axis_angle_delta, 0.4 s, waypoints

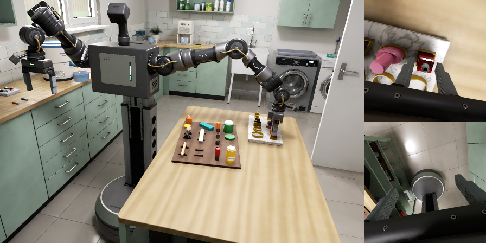R 585 -93 324, 0 0 -100, 0 -100 0, 110. L 61 862 61, 0 1 -100, 100 6 0, 40. Base. Camera 1441 753 665, -88 -25 -40, -29 96 3

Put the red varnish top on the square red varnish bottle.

right position: 0.0 -0.1 0.0
left position: 4.0 -3.2 5.2; rotation: 0.01 -0.01 1.00 6.7
base: 0.0 0.0 0.0
